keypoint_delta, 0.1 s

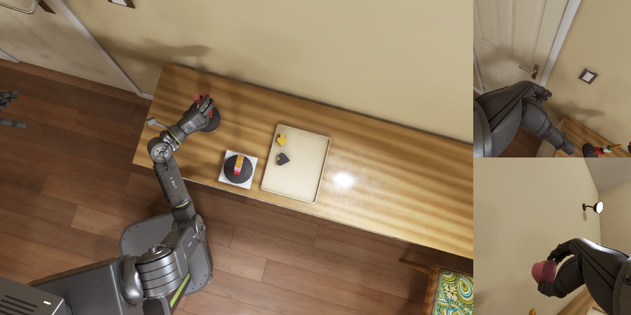R -96 1044 306, 35 45 82, 76 -65 3, 38, tips 13 14 104, 20 64 105, 5 64 105, -9 36 47, -18 35 43. L -554 868 233, 81 53 24, 40 -20 -89, 81, tips 13 10 103, 18 -89 104, 3 -89 105, -11 -90 102, -24 -88 86. Base. Camera 1357, 1 99 12, 100 -1 0

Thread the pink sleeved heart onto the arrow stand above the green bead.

R482523514522475507500494497t502523495i499488498m500489497r500500500l501499501 L500500500 B500500500
